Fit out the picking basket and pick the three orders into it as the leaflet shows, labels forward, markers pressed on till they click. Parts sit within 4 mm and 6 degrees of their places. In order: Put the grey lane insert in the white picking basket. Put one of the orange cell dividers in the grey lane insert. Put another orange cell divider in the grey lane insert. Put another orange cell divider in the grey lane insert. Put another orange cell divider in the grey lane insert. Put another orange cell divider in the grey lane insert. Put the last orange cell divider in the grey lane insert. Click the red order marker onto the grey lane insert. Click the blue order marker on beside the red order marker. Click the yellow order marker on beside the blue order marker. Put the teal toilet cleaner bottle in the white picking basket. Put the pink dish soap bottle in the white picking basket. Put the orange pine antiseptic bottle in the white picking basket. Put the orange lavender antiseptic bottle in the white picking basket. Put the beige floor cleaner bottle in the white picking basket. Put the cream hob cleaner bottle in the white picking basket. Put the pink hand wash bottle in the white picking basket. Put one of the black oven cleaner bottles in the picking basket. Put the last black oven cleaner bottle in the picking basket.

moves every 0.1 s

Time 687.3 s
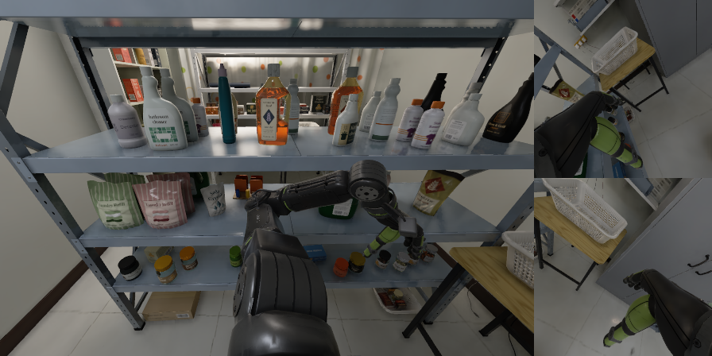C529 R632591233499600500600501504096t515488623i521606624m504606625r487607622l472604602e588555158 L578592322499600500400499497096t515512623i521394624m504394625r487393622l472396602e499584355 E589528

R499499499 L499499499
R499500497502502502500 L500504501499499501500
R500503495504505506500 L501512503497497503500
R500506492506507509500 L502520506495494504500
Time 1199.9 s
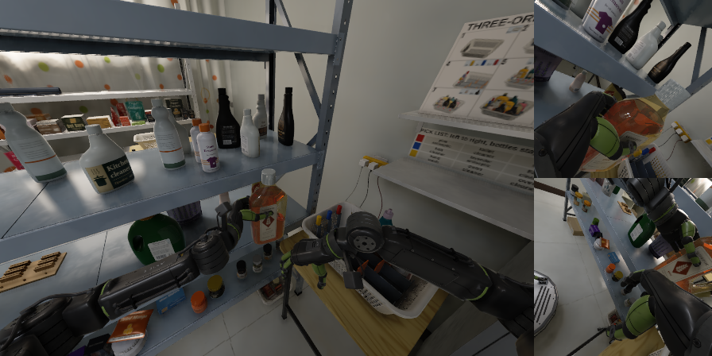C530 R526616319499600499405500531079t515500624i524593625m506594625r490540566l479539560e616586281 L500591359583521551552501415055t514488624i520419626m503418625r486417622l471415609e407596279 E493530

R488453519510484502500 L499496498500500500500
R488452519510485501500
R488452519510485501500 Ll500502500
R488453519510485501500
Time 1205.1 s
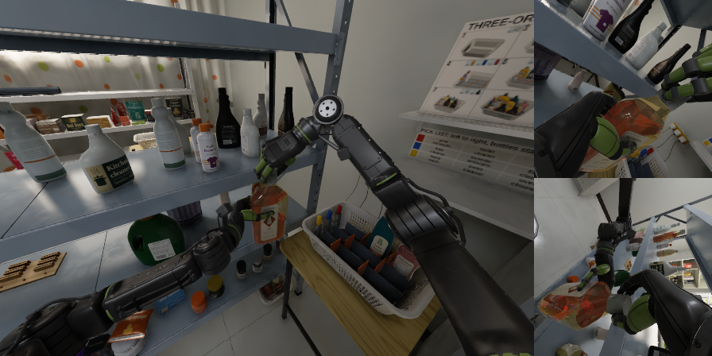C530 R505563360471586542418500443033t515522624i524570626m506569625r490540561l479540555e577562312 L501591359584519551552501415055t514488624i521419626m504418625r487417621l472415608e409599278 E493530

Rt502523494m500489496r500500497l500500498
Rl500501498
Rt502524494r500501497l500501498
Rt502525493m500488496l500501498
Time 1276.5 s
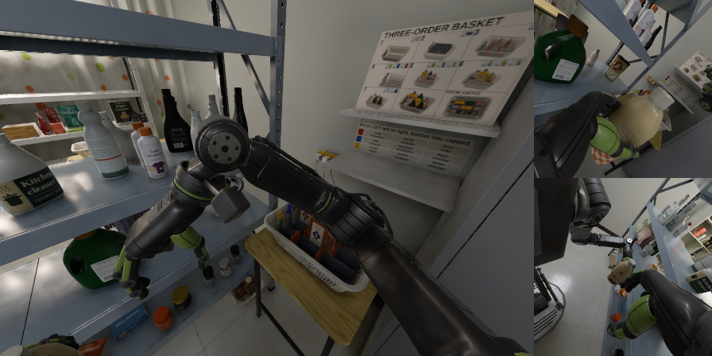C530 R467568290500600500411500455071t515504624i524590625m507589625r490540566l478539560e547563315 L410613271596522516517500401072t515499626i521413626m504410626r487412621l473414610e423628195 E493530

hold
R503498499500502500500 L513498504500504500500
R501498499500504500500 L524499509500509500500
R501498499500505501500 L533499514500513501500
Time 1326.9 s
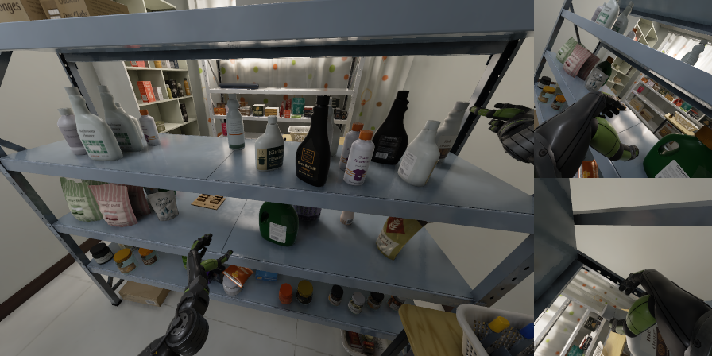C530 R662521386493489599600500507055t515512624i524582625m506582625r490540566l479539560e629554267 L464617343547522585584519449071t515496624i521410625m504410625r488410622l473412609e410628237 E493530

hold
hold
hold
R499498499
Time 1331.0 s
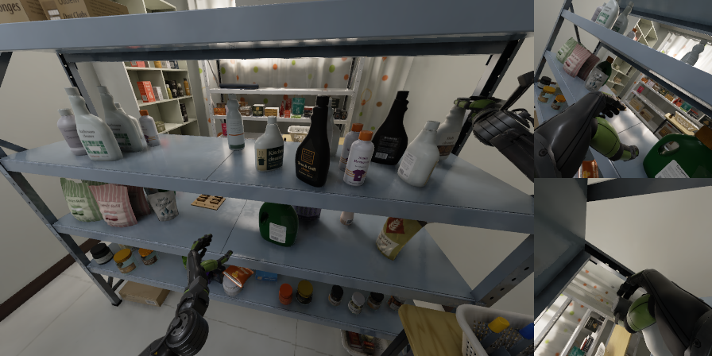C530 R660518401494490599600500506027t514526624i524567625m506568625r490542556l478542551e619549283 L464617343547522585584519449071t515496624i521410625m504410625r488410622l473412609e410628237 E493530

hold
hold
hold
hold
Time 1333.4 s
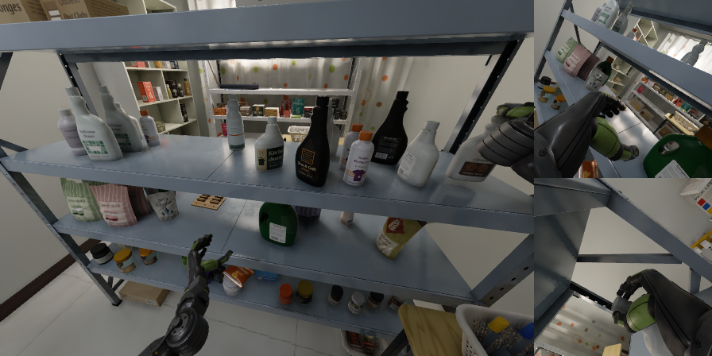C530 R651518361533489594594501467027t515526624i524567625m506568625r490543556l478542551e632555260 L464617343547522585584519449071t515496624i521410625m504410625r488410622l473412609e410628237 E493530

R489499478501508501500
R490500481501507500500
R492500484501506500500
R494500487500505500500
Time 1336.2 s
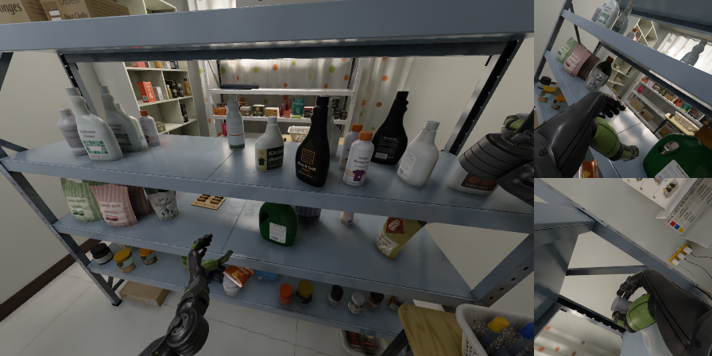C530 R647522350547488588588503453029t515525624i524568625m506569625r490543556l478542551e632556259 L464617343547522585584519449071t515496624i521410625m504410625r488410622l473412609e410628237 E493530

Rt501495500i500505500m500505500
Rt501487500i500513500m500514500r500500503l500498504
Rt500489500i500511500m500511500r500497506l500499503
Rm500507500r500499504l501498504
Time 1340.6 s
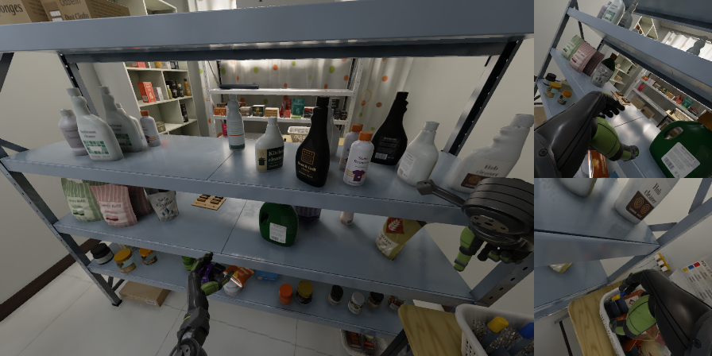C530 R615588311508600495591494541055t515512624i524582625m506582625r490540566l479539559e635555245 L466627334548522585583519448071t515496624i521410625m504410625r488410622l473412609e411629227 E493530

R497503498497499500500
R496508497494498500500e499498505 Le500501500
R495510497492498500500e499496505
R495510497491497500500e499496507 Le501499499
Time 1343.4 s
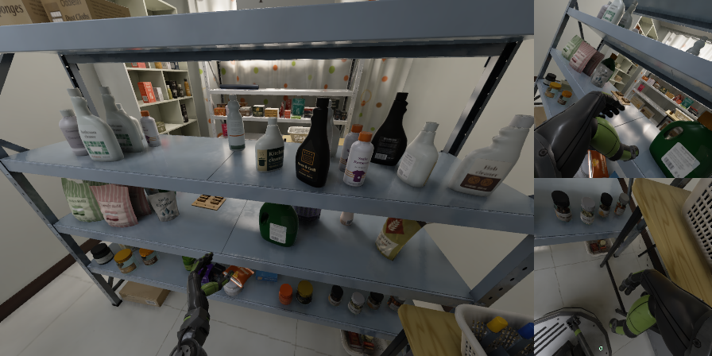C530 R575694268468594490584533542055t515512624i524582625m506582625r490540566l479539559e627595238 L466627334548522585583519448071t515496624i521410625m504410625r488410622l473412609e411629227 E493530

R483545479505502506500 L499500500
R483545479505502506500
R483544480504502506500
R483545480504502505500
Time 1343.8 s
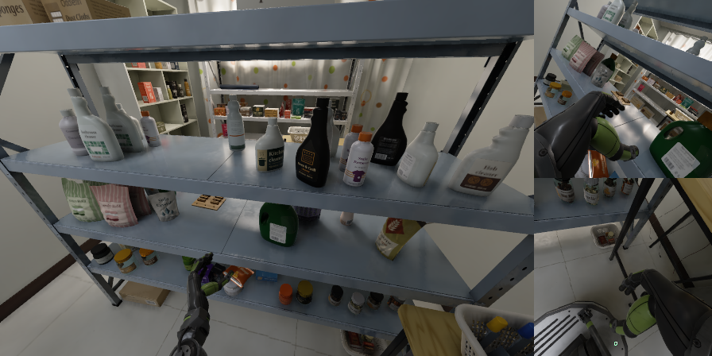C530 R568714260459591497582539542055t515512624i524582625m506582625r490540566l479539559e618608228 L466628334548522585583519448071t515496624i521410625m504410625r488410622l473412609e411629227 E493530

R483545480504502505500
R483545481504503506500e468527474
R484544481504503506500e461526467
R486537481503502504500e459521467
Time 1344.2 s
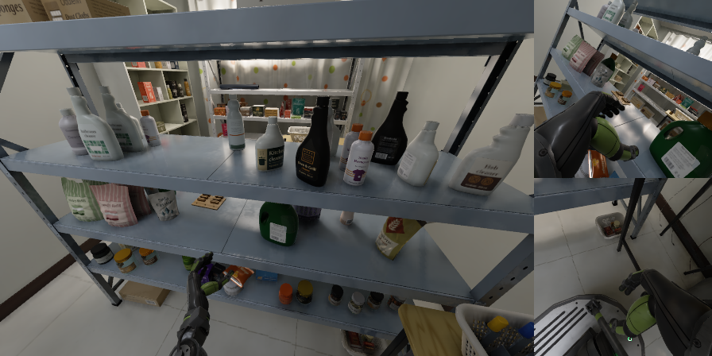C530 R560734252451587504580543542055t515512624i524582625m506582625r490540566l479539559e603620217 L466627334548522585583519448071t515496624i521410625m504410625r488410622l473412609e411629227 E493530

R489529485502501503500e461515473
R493518491501501502500e473509483
R498506496
hold
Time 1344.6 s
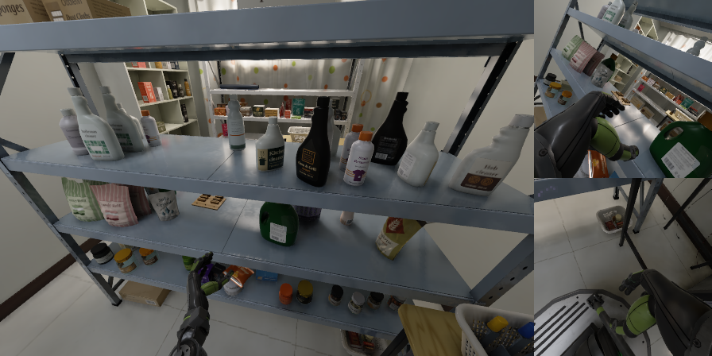C530 R558740248448585506579545542055t515512624i524582625m506582625r490540566l479539559e592624209 L466627334548522585583519448071t515496624i521410625m504410625r488410622l473412609e411629228 E493530

hold
hold
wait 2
R500501502 L500501501
R501501503
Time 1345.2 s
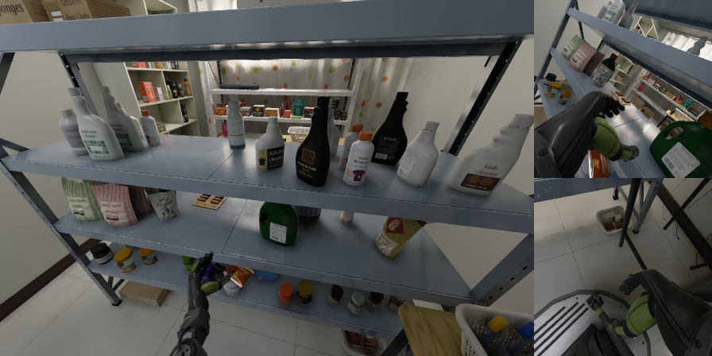C530 R558741249449586506579545542055t515512624i524582625m506582625r490540566l479539559e592624209 L466627334548522585584519448071t515496624i521410625m504410625r488410622l473412609e411629228 E493530

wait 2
L500499501
hold
B500500498
B500500494
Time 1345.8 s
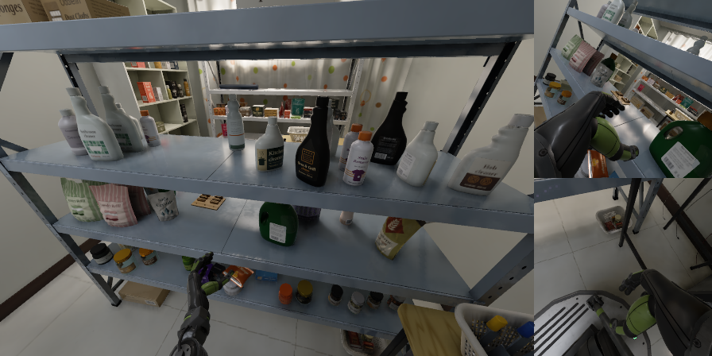C530 R558741249449586506579545542055t515512624i524582625m506582625r490540566l479539559e592624210 L466627334548522585583519448071t515496624i521410625m504410625r488410622l473412609e411630228 E493530

B499499487
B499499479
B499499472
B498498466
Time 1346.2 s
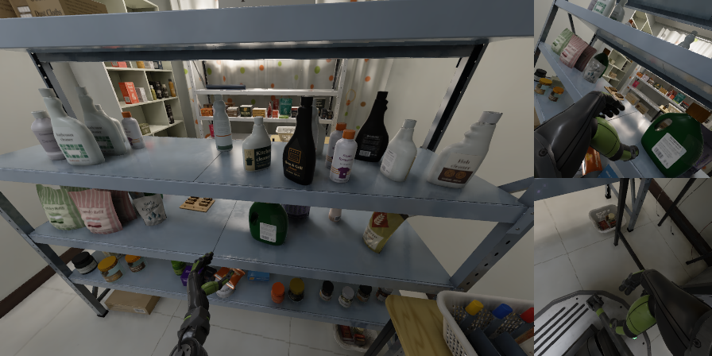C530 R558741249449586506579545542055t515512624i524582625m506582625r490540566l479539559e592624211 L466627334548522585583519448071t515496624i521410625m504410625r488410622l473412609e411630227 E493530

B497498460
B497498454
B497497448
B497497442
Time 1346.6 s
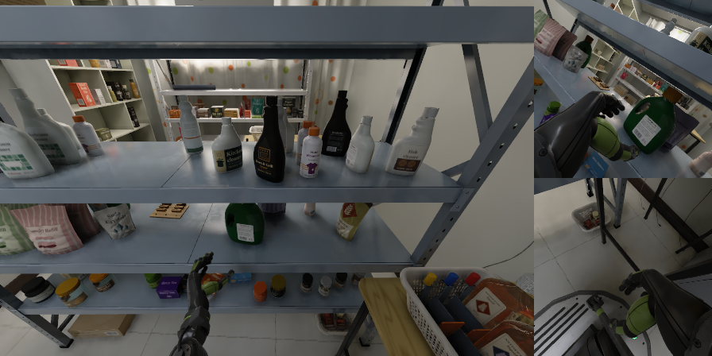C530 R558741249449586506579545542055t515512624i524582625m506582625r490540566l479539559e592624212 L466627334548522585583519448071t515496624i521410625m504410625r488410622l473412609e411630226 E493530

B497497437
B496497433
B496497429
B496496426
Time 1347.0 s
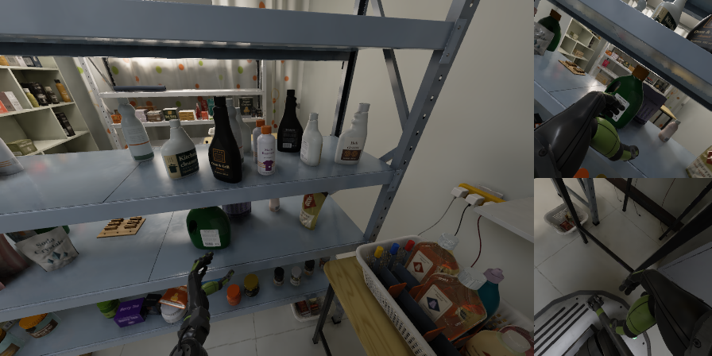C530 R558741249449586506579545542055t515512624i524582625m506582625r490540566l479539559e592624212 L466627334548522585583519448071t515496624i521410625m504410625r488410622l473412609e411630225 E493530

B496496423
B495496420
B495496420
B495496419
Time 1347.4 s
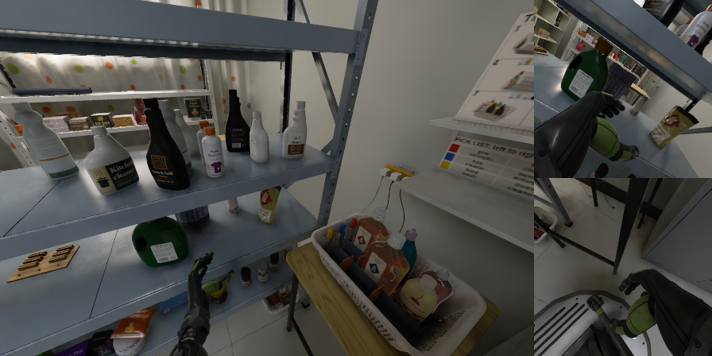C530 R558741249449586506579545542055t515512624i524582625m506582625r490540566l479539559e592624212 L466627334548522585583519448071t515496624i521410625m504410625r488410622l473412609e411630225 E493530

B496497418
B496497417
B495496419
B495496420
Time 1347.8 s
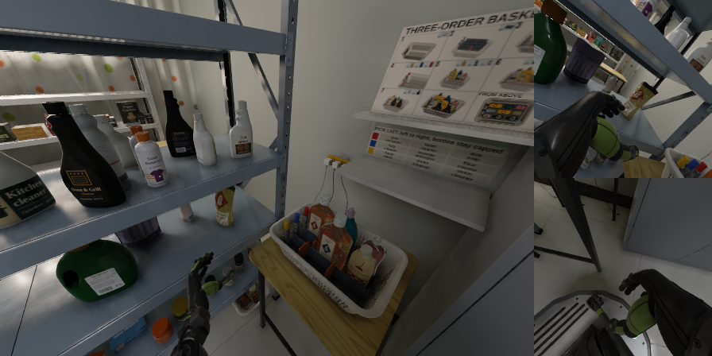C530 R558740249449586506579545542055t515512624i524582625m506582625r490540566l479539559e592624212 L466627334548522585584519448071t515496624i521410625m504410625r488410622l473412609e411630225 E493530

B496496421
B496496423
B496496427
B496497430
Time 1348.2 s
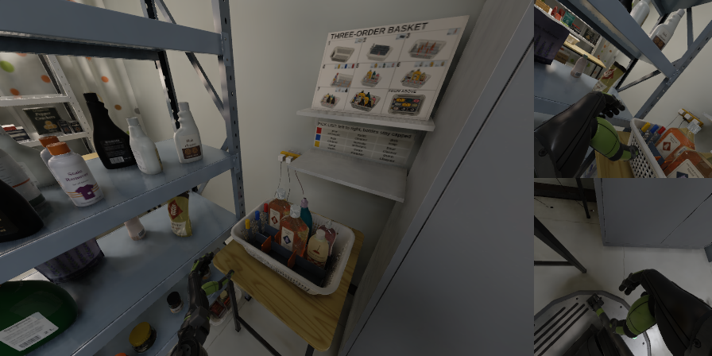C530 R558741249449586506579545542055t515512624i524582625m506582625r490540566l479539559e592624212 L466627334548522585584519448071t515496624i521410625m504410625r488410622l473412609e411630225 E493530

B496497434
B496497441
B497497445
B498498451
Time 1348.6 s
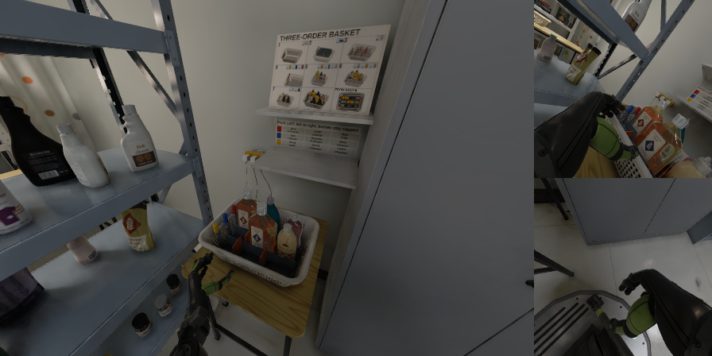C530 R558741249449586506579545542055t515512624i524582625m506582625r490540566l479539559e592624212 L466627334548522585584519448071t515496624i521410625m504410625r488410622l473412609e411630226 E493530

B498498456
B498498462
B498498469
B498499475
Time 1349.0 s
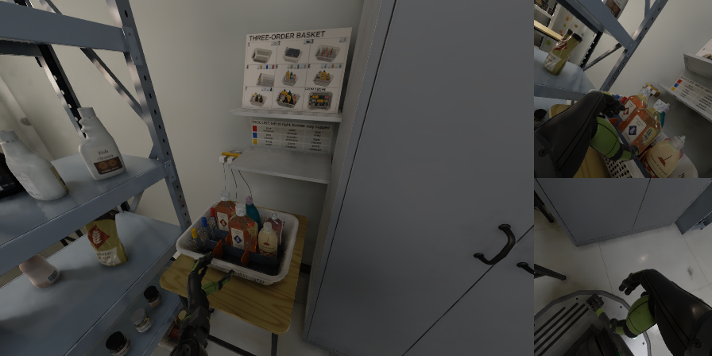C530 R558741249449586506579545542055t515512624i524582625m506582625r490540566l479539559e592624210 L466627334548522585584519448071t515496624i521410625m504410625r488410622l473412609e411630227 E493530

B499499482
B500500490
hold
hold
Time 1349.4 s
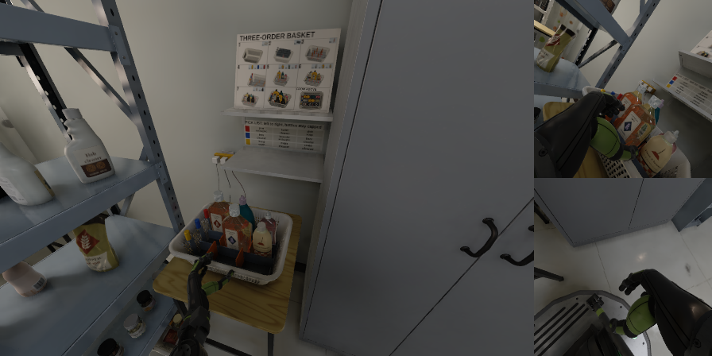C530 R558741249449586506579545542055t515512624i524582625m506582625r490540566l479539559e592624209 L466627334548522585584519448071t515496624i521410625m504410625r488410622l473412609e412630228 E493530

hold
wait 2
Lt500501500i500499500
Lt500504501i501495501m501496501r500508499l499498500
Lt500510500i502490500m502491501r501533488l502519501
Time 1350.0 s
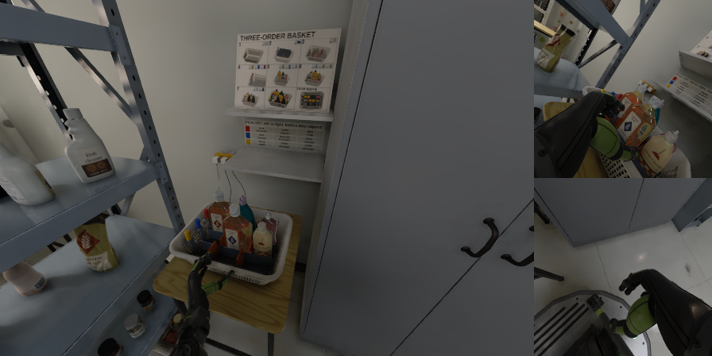C530 R558741249449586506579545542055t515512624i524582625m506582625r490540566l479539559e592624210 L466627334548522585583519448077t515499625i522406626m504408626r488415621l473411609e411630228 E493530

Lt500513499i502490499m502487500r502548464l506545487
Lt500511498i502490498m502487499r502538450l506548464
Lr501516459l502527453
Lr501502480l501506465
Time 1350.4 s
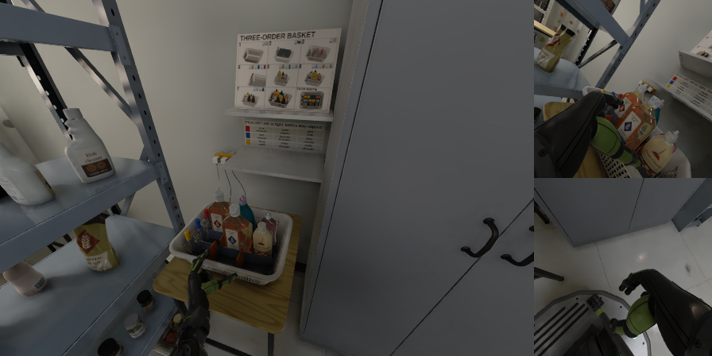C530 R558741249449586506579545542055t515512624i524582625m506582625r490540566l479539559e592624210 L466627334548522585583519448096t515512623i524394624m506394625r490460570l478463569e411630228 E493530

Lm500499500l500499487
Lr500500498
Ll501500498
hold
L499498501t500492501i500506501m500505500l500499497
L493489503499496499500t500483501i500516501m500512500
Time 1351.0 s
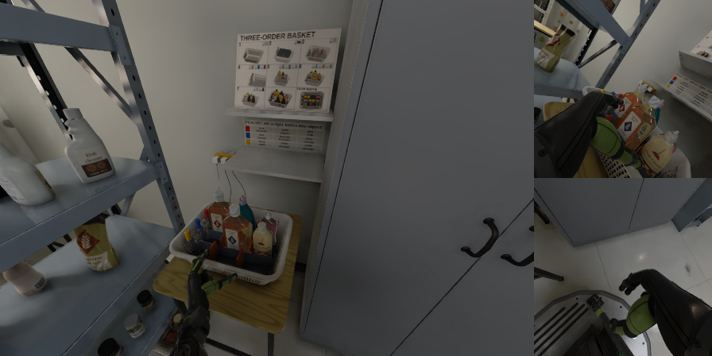C530 R558741249449586506579545542055t515512624i524582625m506582625r490540566l479539559e592624210 L466627334548522585583519448096t515510623i524396625m506394625r490460566l479461560e411630228 E493530

L485478505499491498500i500515501m500512500
L479468507499487498500t500487500i500512500m500512500
L475462508498485498500i500510500m500512500e508502518
L473459509498484497500t500493500i500505500m500511500
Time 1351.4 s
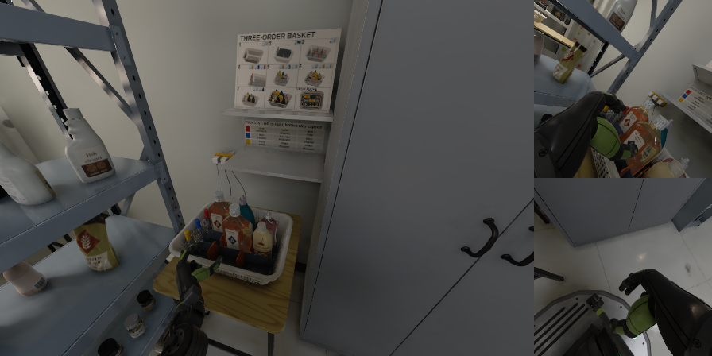C530 R558741249449586506579545542055t515512624i524582625m506582625r490540566l479539559e592624210 L456614337533522592592515464065t515492624i524414625m506411625r490460566l478461559e414631232 E493530

L472458510498484497500i500504500m500505500
L473458510498484498500i500501500m500501500e517500533
L473458509498484498500t501491500i500505500m500503500r500500498l501500499e517497538
L473458509498484497500t500497500i500502500m500502500r501500500l501500500e518493541
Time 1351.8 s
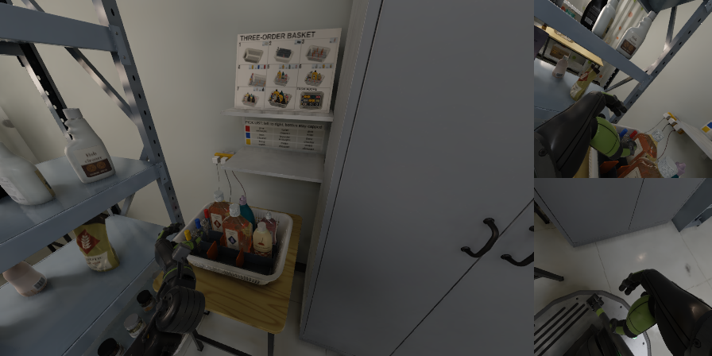C530 R558740249449586506579545542055t515512624i524582625m506582625r490540566l479539559e592624209 L443596341511525596598511486054t515487624i524418625m506416625r490460566l478461559e421630246 E493530

L472458510498484497500t500501500i500501500e518488544
L472458510498483497500i500498500r500500501l500500501e516483546
L473458510498483497500e514478547
L473458510498484498500t500502500i500499500e511473545
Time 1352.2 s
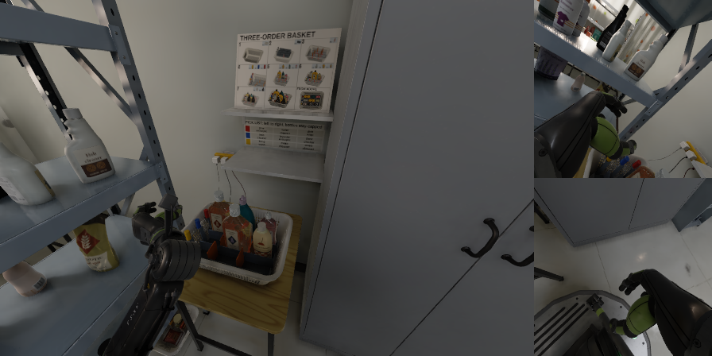C530 R558741249449586506579545542055t515512624i524582625m506582625r490540566l479539559e592624209 L431578345488528595599506511054t515487624i524418625m506418625r490460566l479461560e428623266 E493530

L472457510498484498500e509469543
L472457509498484497500e506465540
L472458509498484497500e503461537
L472458510498483498500e502459534
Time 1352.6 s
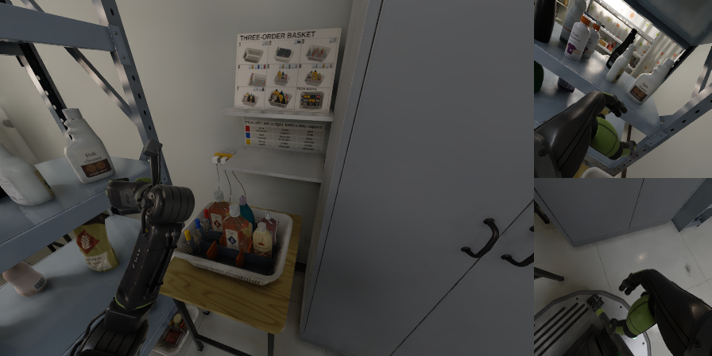C530 R558741249449586506579545542055t515512624i524582625m506582625r490540566l479539559e592624209 L417559349467532589594503534055t515488624i524418625m506418625r490460566l479461560e431608284 E493530

L472457510499483498500e501457530
L472457509499484497500e500454526
L472457509498484497500e499453522
L472457509498484498500
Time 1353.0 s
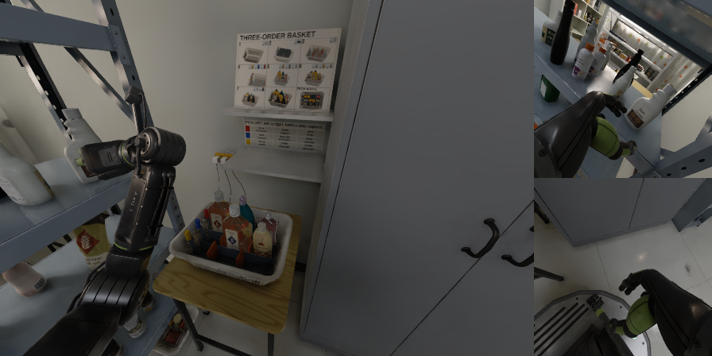C530 R558741249449586506579545542055t515512624i524582625m506582625r490540566l479539559e592624209 L404541353447536576582501557055t515488624i524418625m506418625r490460566l479461560e431587296 E493530

L472458510498485498500
L471461512499486498500
L470468514499488498500
L472479515499492499500
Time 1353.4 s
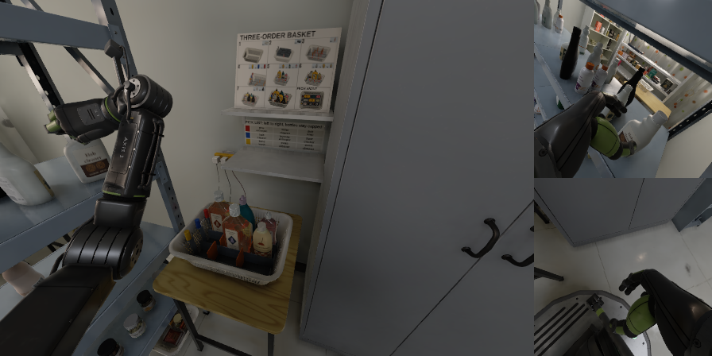C530 R558741249449586506579545542055t515512624i524582625m506582625r490540566l479539559e592624209 L391524358433540562568500574055t515488624i524418625m506418625r490460566l479461560e432564301 E493530

L477491515
L487498510501500500500
L496499503
hold
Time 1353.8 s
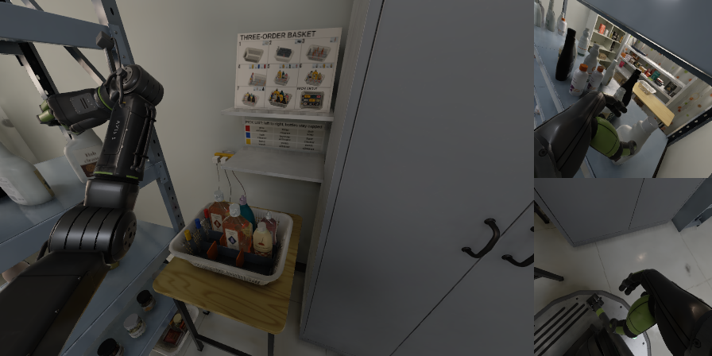C530 R558740249449586506579545542055t515512624i524582625m506582625r490540566l479539559e592624209 L385522363431541560565500576055t515488624i524418625m506418625r490460566l479461560e432557301 E493530

L500499499
hold
hold
L499499498
hold
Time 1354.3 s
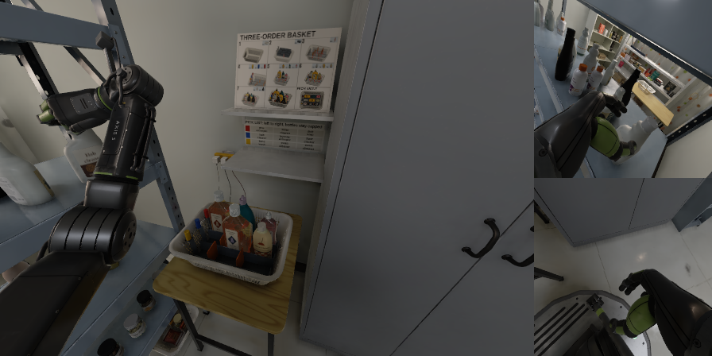C530 R558740249449586506579545542055t515512624i524582625m506582625r490540566l479539559e592624209 L385522363431541560566500575055t515488624i524418625m506418625r490460566l479461560e432558301 E493530

hold
L500499498
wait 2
L490499506500503500500
L479499514500506500500
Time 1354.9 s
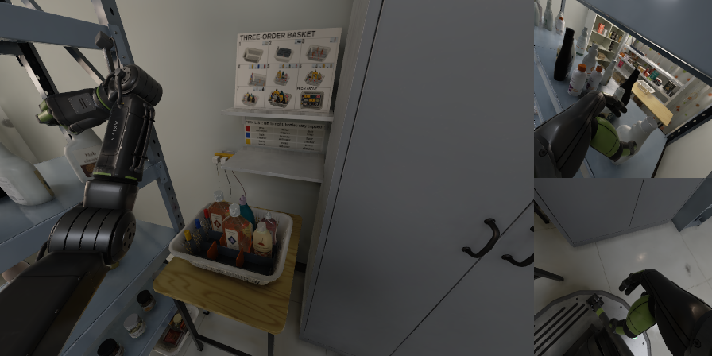C530 R558741249449586506579545542055t515512624i524582625m506582625r490540566l479539559e592624209 L383522364432540561567500574055t515488624i524418625m506418625r490460566l479461560e431558301 E493530

L474499517500505500500
L474498518500503500500
L477498518
L482498515500501500500
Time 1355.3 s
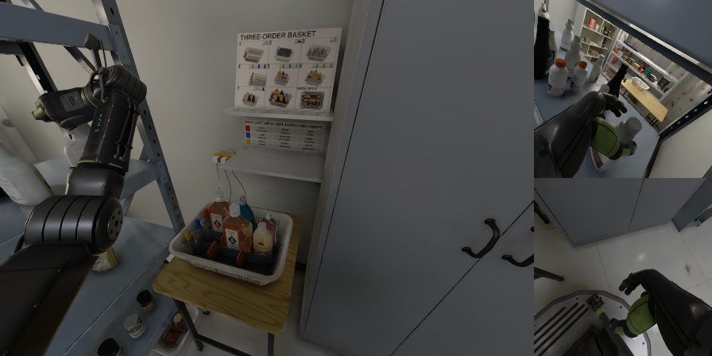C530 R558740249449586506579545542055t515512624i524582625m506582625r490540566l479539559e592624209 L373522372435541564571500571055t515488624i524418625m506418625r490460566l479461560e429549300 E493530

L490499508
hold
hold
L500498499
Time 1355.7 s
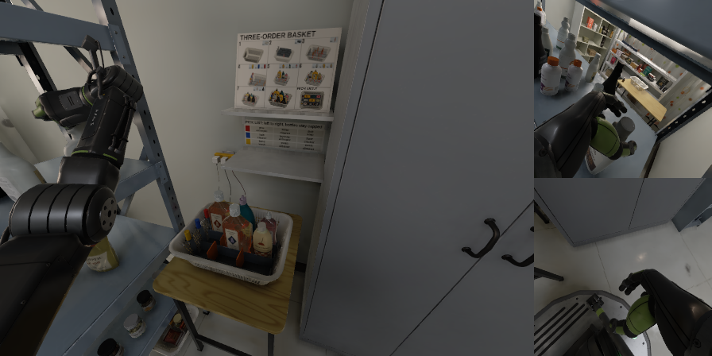C530 R558740249449586506579545542055t515512624i524582625m506582625r490540566l479539559e592624209 L370522375436541565571500570055t515488624i524418625m506418625r490460566l479461560e429545299 E493530

hold
hold
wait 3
L501498498
hold
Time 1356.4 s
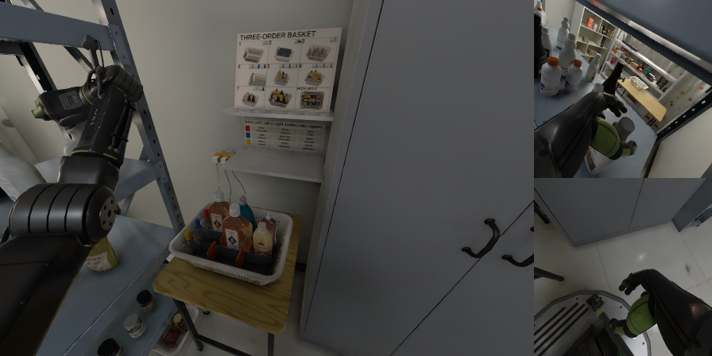C530 R558740249449586506579545542055t515512624i524582625m506582625r490540566l479539559e592624209 L370522375436541565571500570055t515488624i524418625m506418625r490460566l479461560e429545299 E493530

L501499499
hold
hold
Lt500488500i500512500m500512500
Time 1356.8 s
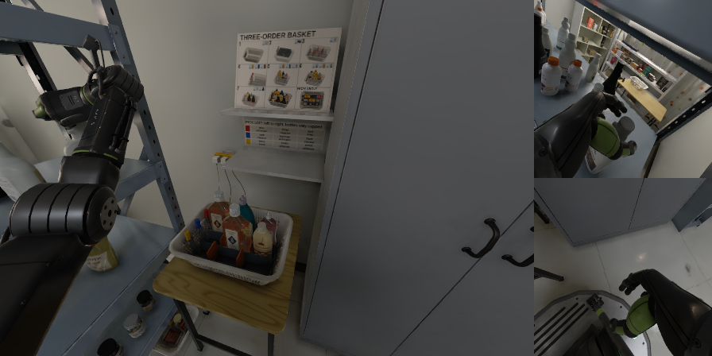C530 R558740249449586506579545542055t515512624i524582625m506582625r490540566l479539559e592624209 L370522375436541565571500570054t515488624i524418625m506418625r490460566l479461560e429545299 E493530

hold
Lt500488500i500512500m500512500
Lt500490500i500511500m500511500
Lt500491500i500506500m500505500
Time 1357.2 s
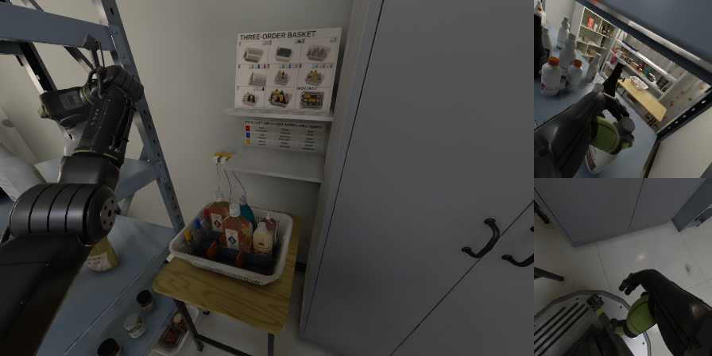C530 R558740249449586506579545542055t515512624i524582625m506582625r490540566l479539559e592624209 L370522375436541565571500570028t515476625i524433626m506432626r490460566l479461560e429545299 E493530

Lt500499499i499502499m500501499
Lt501491497i499504498m500504497r500499498l500500498
Lt502484495i499508497m500508496r500500497l501500497
Lt502481495i499509498m500509497r500500497
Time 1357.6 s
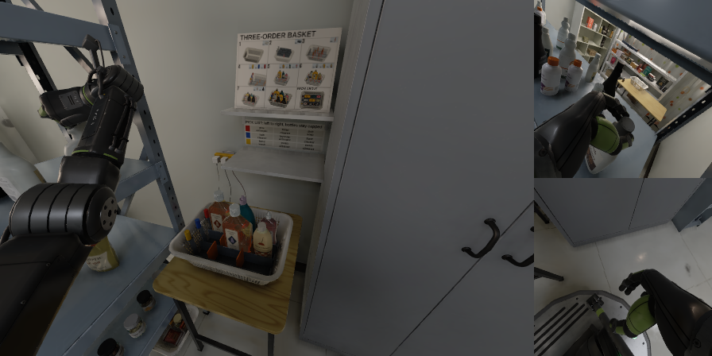C530 R558740249449586506579545542055t515512624i524582625m506582625r490540566l479539559e592624209 L370522375436541565571500570027t515475624i524433625m507432625r490460564l479461558e429545299 E493530

Lt502481495i499510497m499510497r500500497l501499497
L500495498r500500497
L499489498501501500500r500500497l500500498
L500486499r500500497l500500498
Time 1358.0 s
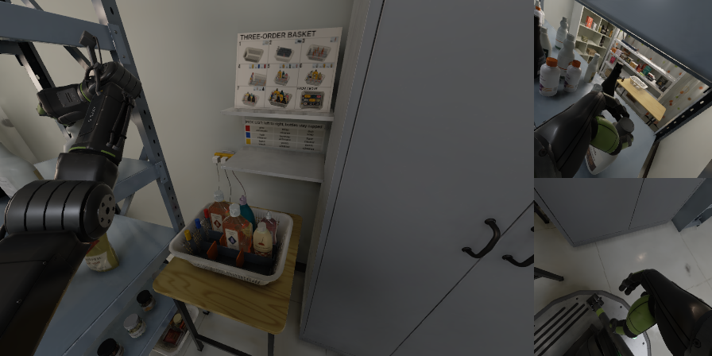C530 R558740249449586506579545542055t515512624i524582625m506582625r490540566l479539559e592624209 L370520375437541566572500570026t514475624i524434625m506433625r490460561l479460555e430543299 E493530

hold
L502494497r500499497l500499498
hold
hold
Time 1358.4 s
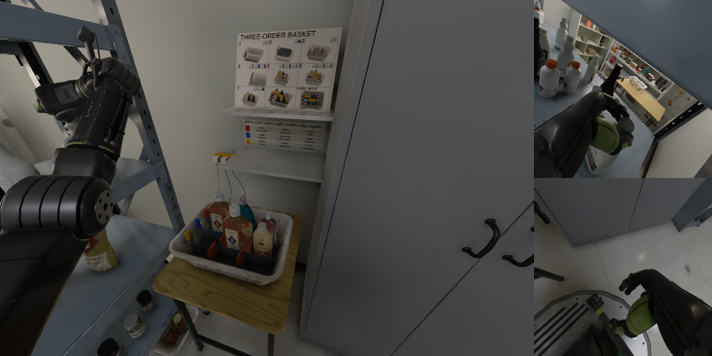C530 R558740249449586506579545542055t515512624i524582625m506582625r490540566l479539559e592624209 L370518375436541566572500570026t514475624i524434625m506433625r490459558l478459552e430541298 E493530

Lr500499499l500499498
hold
hold
Lr499499499
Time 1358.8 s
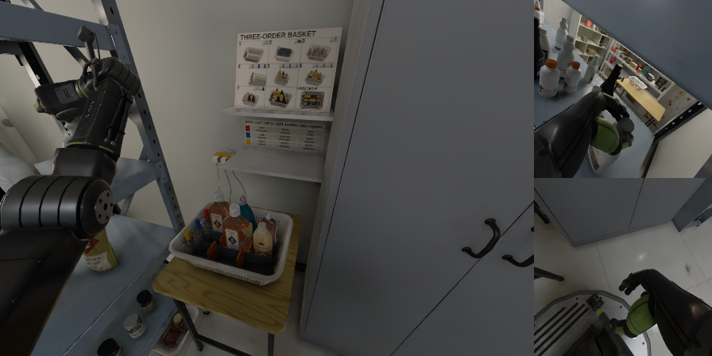C530 R558740249449586506579545542055t515512624i524582625m506582625r490540566l479539559e592624209 L370518375436541566572500570026t514475624i524434625m506433625r490458557l478458551e430541298 E493530

hold
L502498497
L504497495
L508497491
